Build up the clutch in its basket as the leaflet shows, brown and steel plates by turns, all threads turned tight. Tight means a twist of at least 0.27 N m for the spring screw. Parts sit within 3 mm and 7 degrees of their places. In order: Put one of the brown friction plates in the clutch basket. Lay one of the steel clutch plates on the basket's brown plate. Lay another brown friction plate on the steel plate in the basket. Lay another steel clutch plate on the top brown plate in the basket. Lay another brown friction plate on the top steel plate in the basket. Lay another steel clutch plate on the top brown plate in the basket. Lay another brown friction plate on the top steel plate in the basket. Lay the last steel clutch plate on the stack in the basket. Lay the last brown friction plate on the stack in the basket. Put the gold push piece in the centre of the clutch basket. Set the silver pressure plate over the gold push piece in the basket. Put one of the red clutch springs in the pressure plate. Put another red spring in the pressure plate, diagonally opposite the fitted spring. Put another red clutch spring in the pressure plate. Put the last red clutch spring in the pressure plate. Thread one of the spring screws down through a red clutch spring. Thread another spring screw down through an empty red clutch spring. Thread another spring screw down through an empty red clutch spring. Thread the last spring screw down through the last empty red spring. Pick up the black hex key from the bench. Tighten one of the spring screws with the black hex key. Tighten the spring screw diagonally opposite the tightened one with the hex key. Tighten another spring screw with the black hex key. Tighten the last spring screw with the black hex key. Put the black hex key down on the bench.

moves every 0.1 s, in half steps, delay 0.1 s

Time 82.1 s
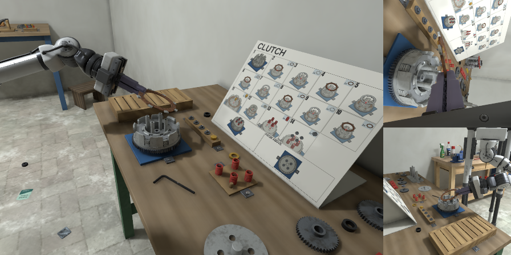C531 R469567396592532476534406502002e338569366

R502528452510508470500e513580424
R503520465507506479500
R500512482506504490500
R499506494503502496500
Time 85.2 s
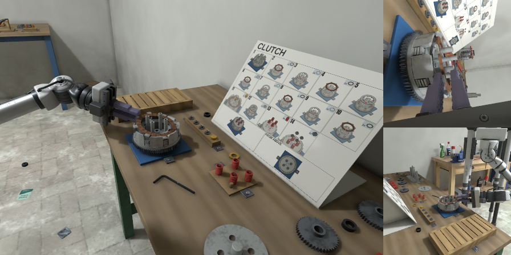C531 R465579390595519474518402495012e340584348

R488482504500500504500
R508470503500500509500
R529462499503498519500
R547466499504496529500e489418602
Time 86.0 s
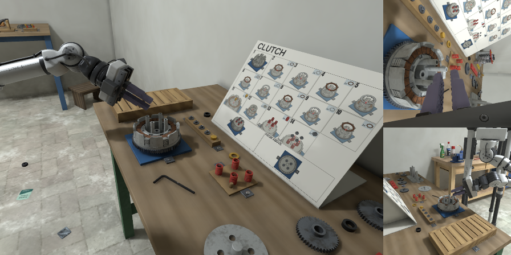C531 R477570390584550479549413492012e341556379

R559504502504492538500
R559506502505492540500
R558510500505492540500
R558514500506492539500
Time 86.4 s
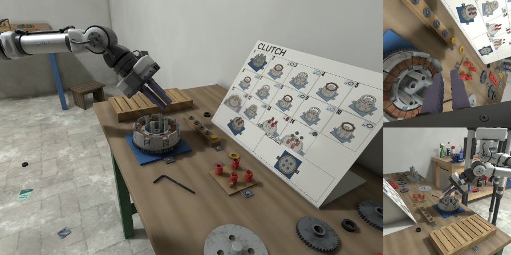C531 R489572390568571485571430492012e358536399

R556516501506492539500e623418561
R556518501506492539500
R556522501505492540500
R555528499505492540500
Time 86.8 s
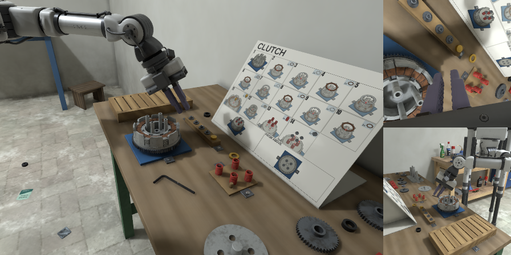C531 R501575390547588491588453494012e383522410

R555528499505492540500e637448514
R555532499506494539500
R555538499506494539500
R555546499506494539500
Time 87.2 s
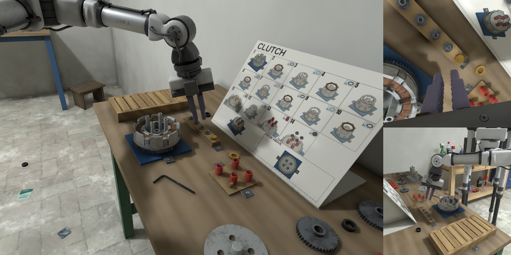C531 R512582390521598497598479497012e411514411

R548548498505494536500
R538542499504494529500
R524528499503496519500
hold
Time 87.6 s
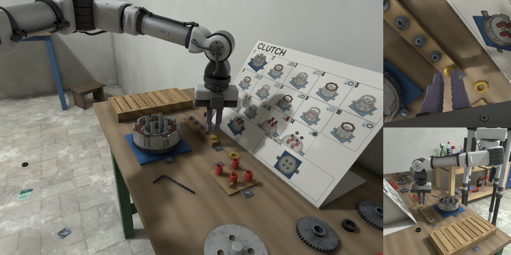C531 R520591389500600500600500501012e432516407

hold
hold
R500500500
R500500500500500500514
hold
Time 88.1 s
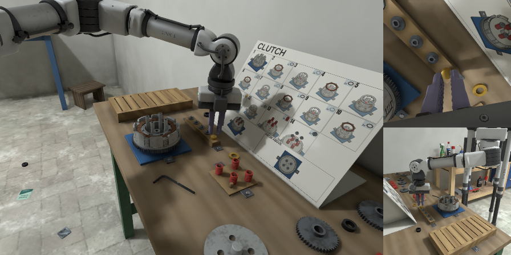C531 R520591389500600500600500501012e432516407

hold
hold
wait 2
R500502500
R500510500
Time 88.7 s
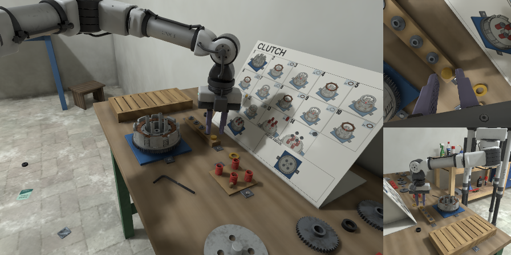C531 R520591389500600500600500501026e432516407

R499518498
R498522496
R498520496e498506501
R499514498
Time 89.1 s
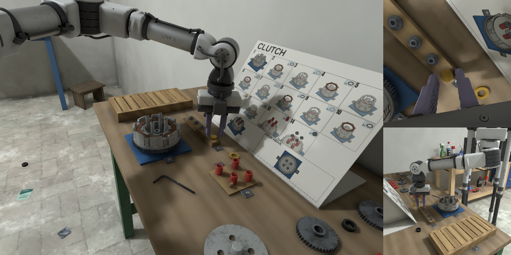C531 R520594389500600500600500501026e432518407

hold
hold
hold
R500500500500500500474
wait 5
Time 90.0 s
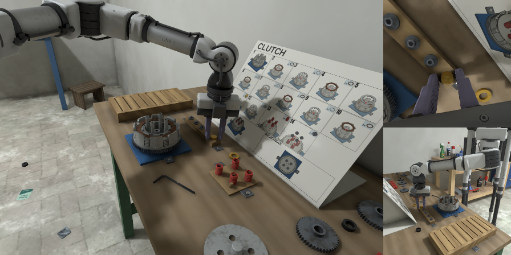C531 R520595389500600500600500501026e432518407

hold
hold
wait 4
R500498500
R500490500
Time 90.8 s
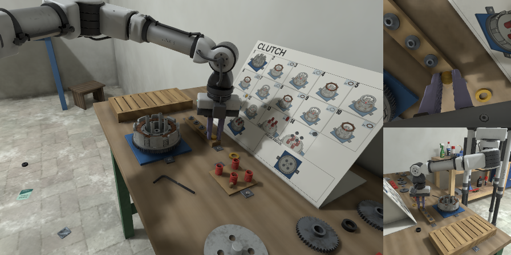C531 R520595389500600500600500501017e432518407

R499476498
R490454498500496500500e487472502
R477436498500492500500e473460505
R453426497500484500500e448448508
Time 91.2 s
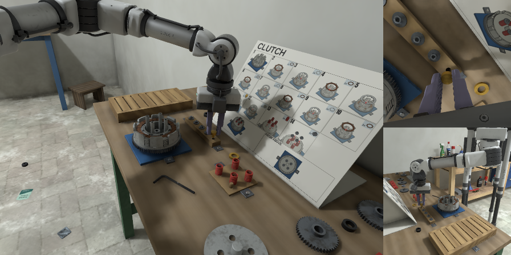C531 R518587389500600500600500504017e430513408

R434430493500476500500
R418440492500472500500
R411452491500468500500
R403466491498466501500e410466503
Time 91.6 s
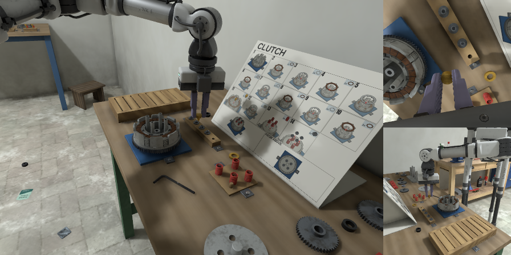C531 R503575387501600500598499522017e415505410

R401478490499466503500e405466499
R403496491499466503500
R412514491500468500500
R436524494500476500500
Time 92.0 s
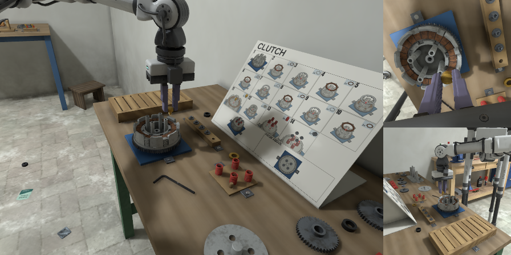C531 R484573385500600500590500544017e397500409

R461526497500486500500
R484518499
R496510500
hold
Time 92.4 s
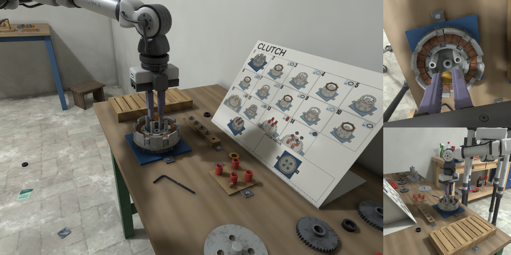C531 R479577385500600500587500549017e392502409

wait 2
R500502500
R501506502
R501508502
R499508503
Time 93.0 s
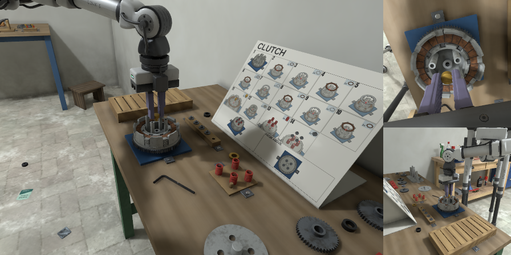C531 R479578385500600500587500549017e392502409

R499510503
R501510502
R500508500
R500508500
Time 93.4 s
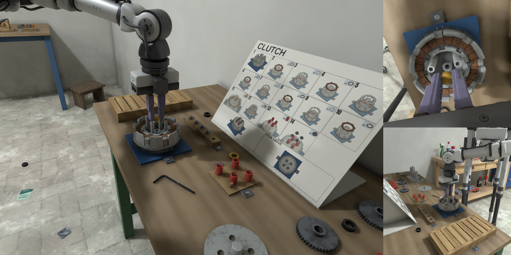C531 R479580386500600500587500549017e392503409

R500508500
R500508500
R500508500
R500508500
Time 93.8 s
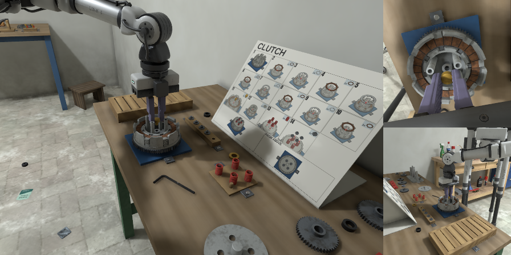C531 R479581386500600500587500549017e392504409

R500508500e502496499
R500508500
R500508500
R500508500
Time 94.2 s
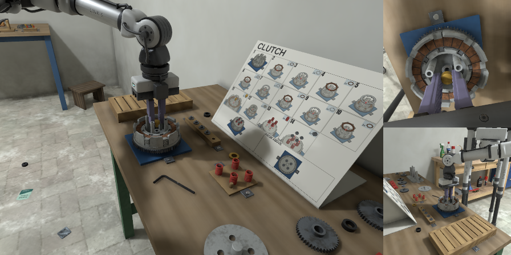C531 R479583386500600500587500549017e393504409

R500508500
R500508500
R500508500
R500508500
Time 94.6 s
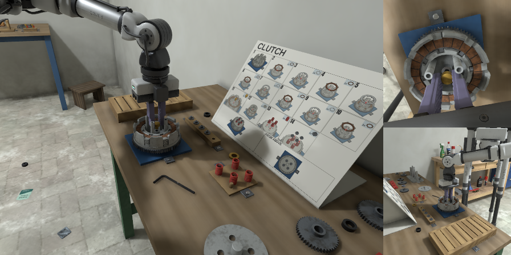C531 R479585386500600500587500549017e393505410

R500508500
R500508500
R500510500
R500510500
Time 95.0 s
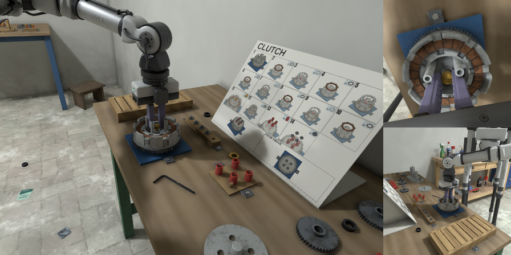C531 R479586386500600500587500549017e393506410

R500510500
R502510499
R502508499
R500504500
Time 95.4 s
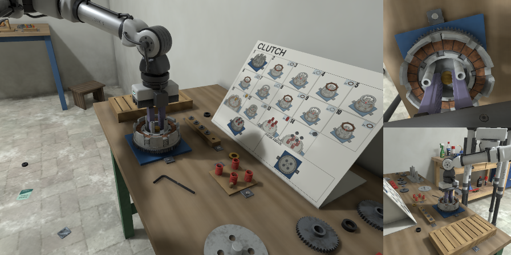C531 R479588386500600500587500549017e394507410

hold
hold
R500502500500500500510
hold
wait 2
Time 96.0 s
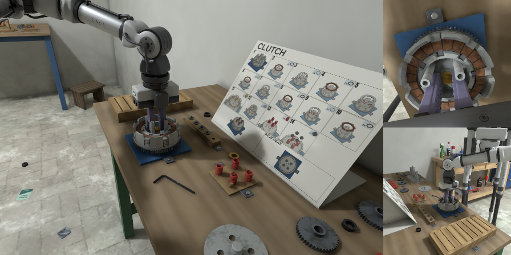C531 R479588386500600500587500549026e394507410

hold
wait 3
R500494500
R500484500
R500460500
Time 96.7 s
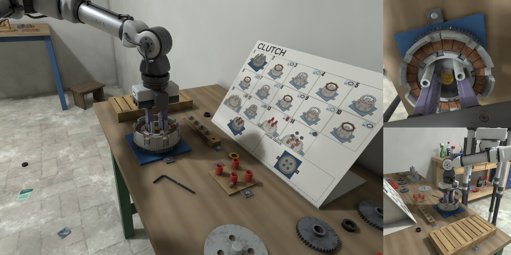C531 R479587386500600500587500549027e394507410

R500432500e493462490
R504422491500504500500e499458489
R514432475500510500500e512462492
R528464452500520500500
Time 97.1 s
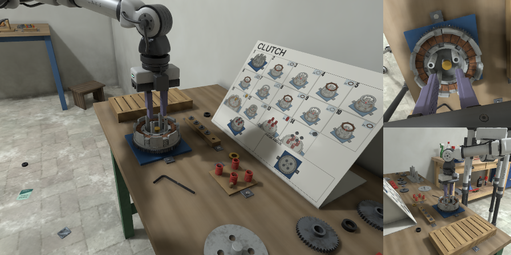C531 R480574384501600500588499547027e393500408

R539496431500530500500
R547518416500538500500
R551524411500538500500
R551524411500538500500e598512495
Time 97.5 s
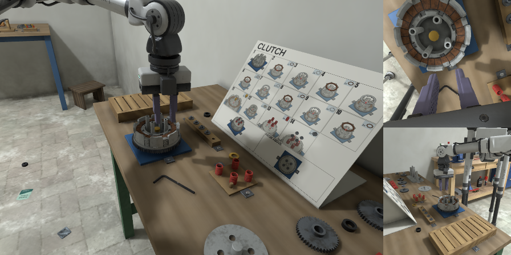C531 R489575368501600500597499525027e408501409

R551524411500538500500e600512490
R550524412500540500500e599512483
R550522412498540501500
R550524412498538501500
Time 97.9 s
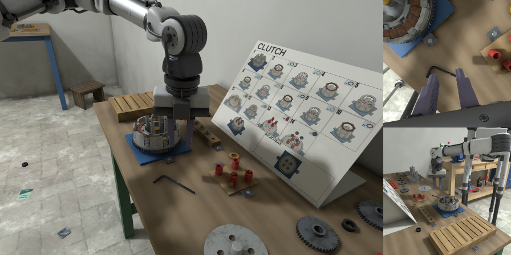C531 R499580350500600500600500498027e429504406

R551524411500538500500
R551524411500538500500
R551522411500538500500e594518455
R550522412499538498500e590516448
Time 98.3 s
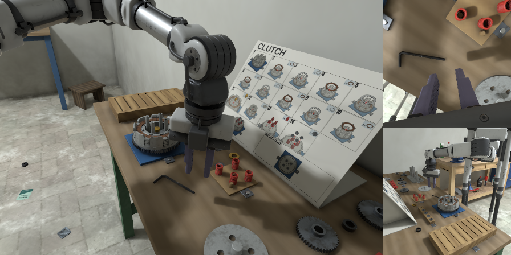C531 R509585333499600500596501472027e448509399

R550522412499538498500e586518443
R550524412500538500500e582524441
R551524411500538500500e579528435
R545520421499534498500e566524440
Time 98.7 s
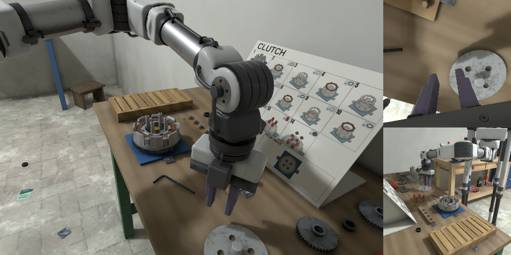C531 R519589315500600501585501447027e466513387

R535518437499528498500e549518451
R522510460500518500500e530508467
hold
R503500496
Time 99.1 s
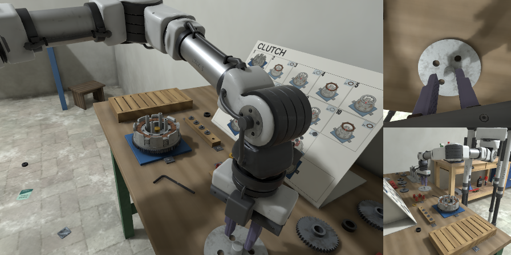C531 R524592305499600501577501436027e473515379

hold
R500500500
hold
R498506496
R498512496499500498500
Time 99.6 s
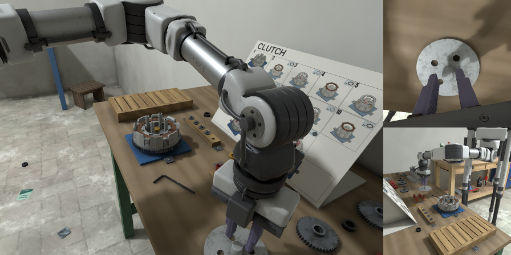C531 R524592305500600501577501436027e473515379

R497522495
R498528496
R499526498
R500520500
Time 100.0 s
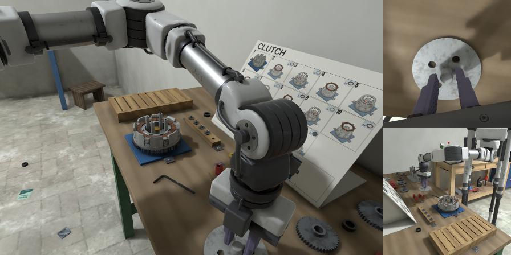C531 R523597305500600500577500436027e473518379

R500510500
hold
R500500500
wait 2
R500500500498500501474
hold
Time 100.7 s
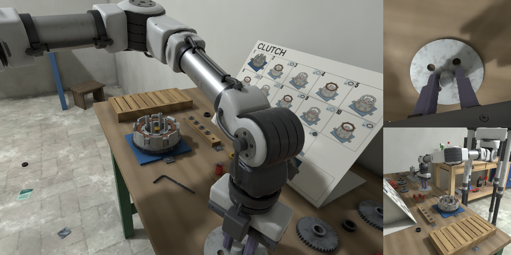C531 R523598305500600500577500436027e473519379

hold
hold
hold
hold
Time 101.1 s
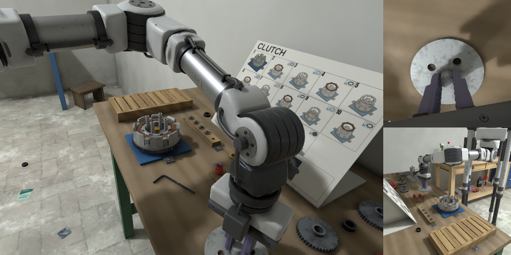C531 R523598305500600499577500436018e473520379

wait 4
R500494500
R500482500
R493464513e489474510
R482446531502504499500e472458528
R468438556500508500500
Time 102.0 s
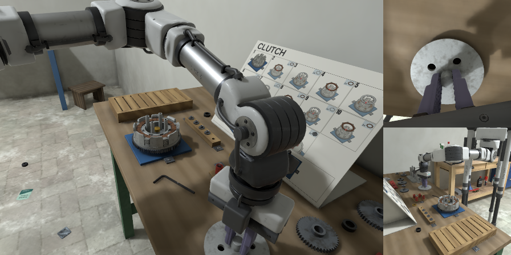C531 R522592307500600500576500436018e471515381

R457442578500510500500
R449454593501512502500
R444462598501512502500e410470566
R443466600501514502500
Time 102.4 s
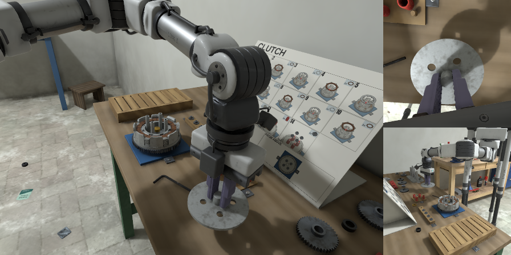C531 R512582324500600500571500430018e455509394

R444468602500514500500
R444470602500514500500
R444474602498512501500e387490546
R442476603501512502500e388488536
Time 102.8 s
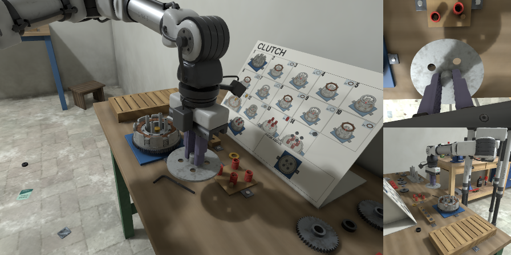C531 R501576345501600499564499423018e433506405

R442478603501514502500e387488528
R441482601501514502500
R442486603500514500500
R442490603500514500500
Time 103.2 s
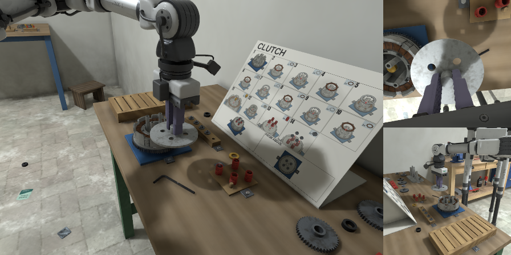C531 R490572366500600500556500417018e410506410

R442496603500514500500e396508503
R451502590500512500500e416506498
R464510565500508500500e440506497
R479514538
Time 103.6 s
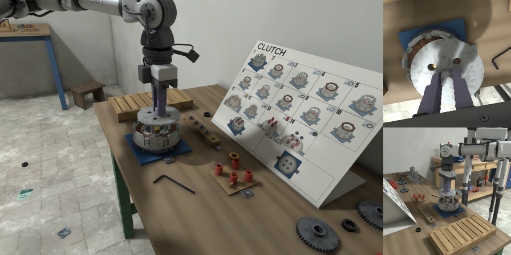C531 R480573384501600499549499413018e393508410

R492510515
hold
R502500499
R500500500
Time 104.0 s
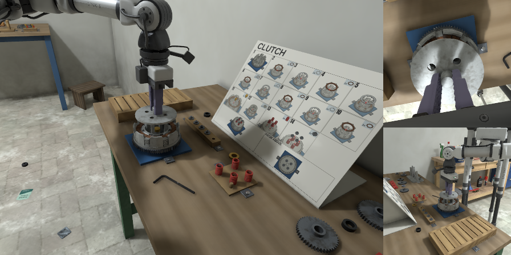C531 R479574386500600500549499413018e391508410

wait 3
R500502500500502500500
R500506500
R500508500
R500508500
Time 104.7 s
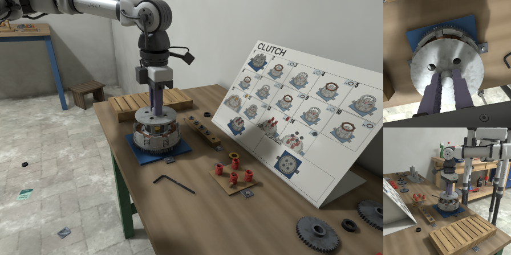C531 R479575386500600500548499412018e391509410

R500508500
R500508500
R500510500
R500510500
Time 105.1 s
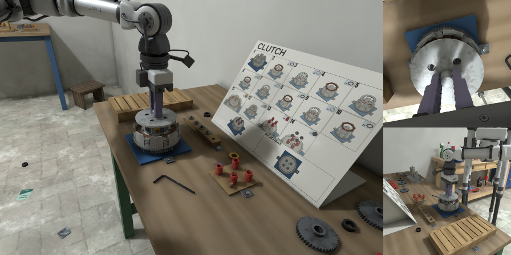C531 R479577386500600500548499412018e391510410

R500510500
R500510500
R500510500
R500510500
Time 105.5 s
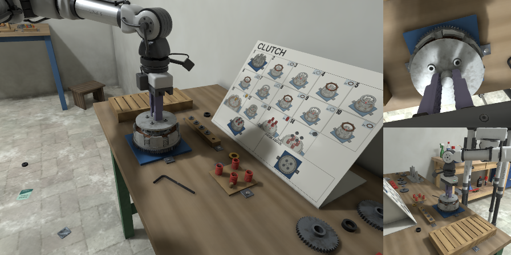C531 R479579386500600500548499412018e391511411

R500510500
R500510500
R500510500
R500510500
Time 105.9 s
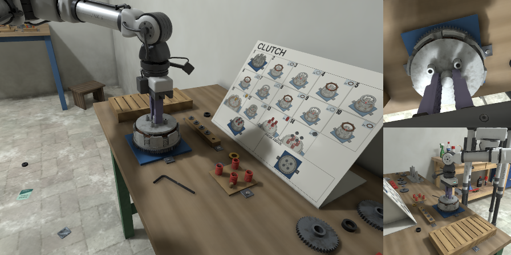C531 R479581386500600500548499412018e392513411

R500510500
R500510500
R500510500
R500508500
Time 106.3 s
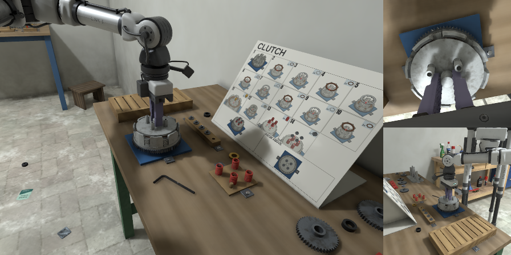C531 R479583386500600500548499412018e392514411

hold
R500500500
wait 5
R500500500500500500510
R500500500500500500508
hold
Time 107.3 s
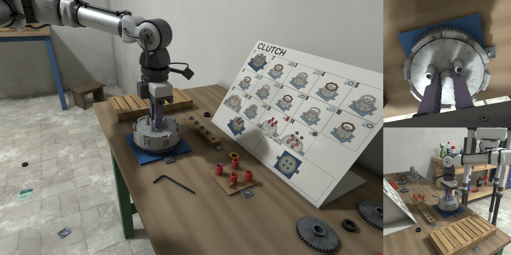C531 R479584386500600500548500412018e392514411

hold
hold
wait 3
R500498500
R500490500
